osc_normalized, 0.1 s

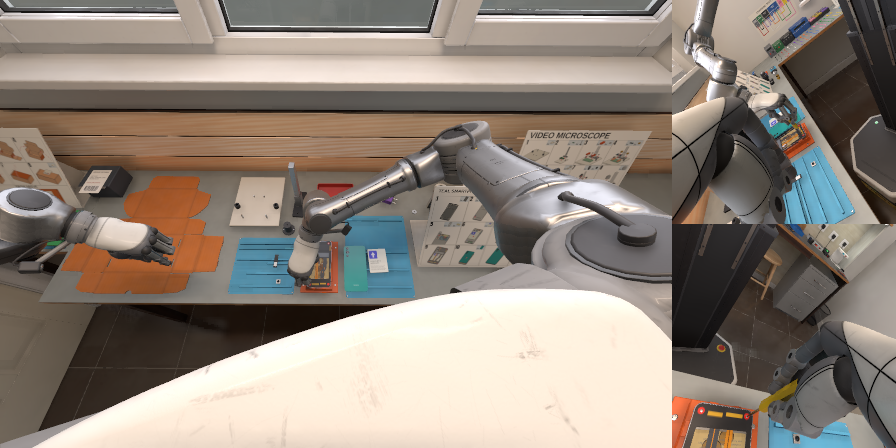R 366 -10 112, 0 8 -100, -77 64 6, 4, tips 17 38 133, 26 59 135, 8 58 135, -11 38 70. L 451 300 272, -6 -16 -98, 31 94 -17, 0, tips 23 -48 87, 19 -52 135, 6 -47 80, -11 -44 71. Base. Head -18 60. Camera 119 -18 828, 47 -16 -87, -31 -95 0

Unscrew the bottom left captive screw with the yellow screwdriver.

[-0.001, -0.003, -0.005, 0.000, -0.008, 0.297, 1.00, 0.000, 0.000, 0.000, 0.000, 0.000, 0.000, 0.000, 0.000, 0.000, 0.000, 0.000, 0.000, 0.000, 0.000, 0.000, 0.000, 0.000, 0.000, 1.00, 0.000, 0.000, 0.000, 0.000, 0.000, 0.000, 0.000, 0.000, 0.000, 0.000, 0.000, 0.000, 0.000, 0.000, 0.000, 0.000, 0.000]
